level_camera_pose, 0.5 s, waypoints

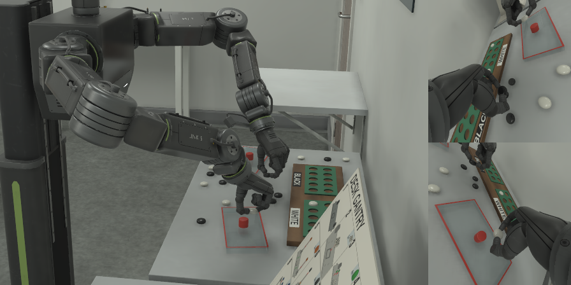R 93 623 1289, -1 100 1, 89 0 46, 9, tips 14 24 90, 15 53 92, 5 37 53, -9 34 48, -18 34 44. L 145 624 1506, -1 100 1, -57 -1 82, 9, tips 15 -24 90, 15 -53 91, 5 -38 55, -8 -35 50, -18 -34 45. Base. Camera 1456, 0 33 94, 100 -1 0
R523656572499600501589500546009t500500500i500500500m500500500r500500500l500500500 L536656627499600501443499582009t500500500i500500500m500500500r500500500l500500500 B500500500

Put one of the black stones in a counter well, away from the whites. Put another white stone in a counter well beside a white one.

R551657570500600501596500528000t500505498i501494497r501499501l500501499 L569657632499600501419499559000t500493497i501507498m500500498r500499498l500499498
